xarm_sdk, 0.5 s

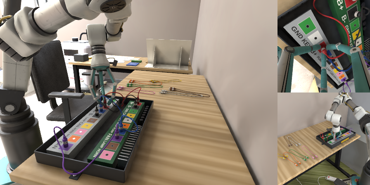R 359 -266 55, -2 -37 -93, -19 -91 36, 18, tips 0 -16 199, 12 7 199, -13 8 199. Base. Camera 187 -887 346, 44 82 -36, 89 -46 2
arm.set_servo_cartesian([359.1, -265.6, 54.5, 158.6, -2.7, -10.6])
arm.set_gripper_position(85)
arm.move_thumb(0.0, -15.8, 199.1)
arm.move_index(12.5, 7.1, 199.3)
arm.move_middle(-13.2, 8.0, 199.2)
base.move(0.0, 0.0, 0.0)

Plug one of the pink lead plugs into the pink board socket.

arm.set_servo_cartesian([375.3, -248.6, 106.0, 162.4, 1.5, -6.8])
arm.set_gripper_position(107)
arm.move_thumb(0.0, -18.0, 199.9)
arm.move_index(15.5, 9.1, 199.3)
arm.move_middle(-15.2, 9.0, 199.2)
base.move(0.2, 0.0, 0.0)
